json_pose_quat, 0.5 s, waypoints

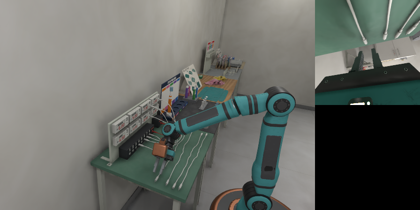R 622 164 51, 15 72 -68, -98 20 0, 24. Base. Camera 470 1011 795, 18 -90 -39, -97 -22 5
{"arm": {"position": [0.622, 0.164, 0.051], "rotation": [0.309, -0.578, 0.712, 0.252], "gripper": 0.024}, "base": [0.000, 0.000, 0.000]}

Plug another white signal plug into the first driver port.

{"arm": {"position": [0.623, 0.163, 0.014], "rotation": [0.308, -0.581, 0.709, 0.253]}}
